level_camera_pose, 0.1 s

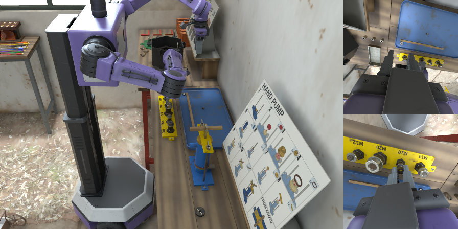R -3 856 1247, -10 99 -4, -47 -1 88, 16. L 149 661 1384, 0 100 0, 9 0 -100, 36. Base. Camera 931, 1 62 79, 100 -2 0
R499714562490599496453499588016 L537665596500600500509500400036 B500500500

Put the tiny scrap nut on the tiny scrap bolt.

R499714562490599496453499588000
